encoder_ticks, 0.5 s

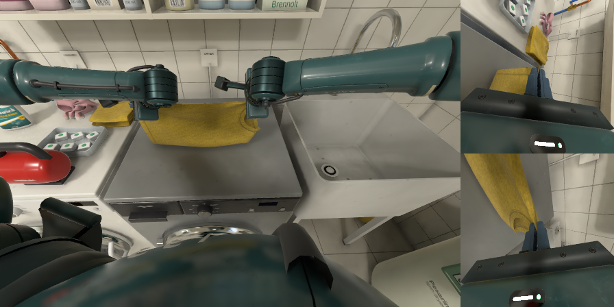R joints 109 4 -108 91 -123 57 -7, 559 108 194, 71 27 -65, 60 24 76, 4. L joints 106 63 -111 123 42 -115 1, 443 422 199, 33 81 -49, 60 22 76, 3. Torso joints 389. Base. Head 18 47. Camera 105 24 466, 65 21 -74, 31 -95 0
3283,2094,815,3081,648,2695,1971,4,3256,2763,782,3447,2525,736,2054,3,389,0,0,2048,2250,2586

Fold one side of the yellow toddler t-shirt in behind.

3279,2097,812,3094,646,2699,1980,0,3260,2764,769,3457,2536,736,2062,0,390,0,0,2048,2250,2586
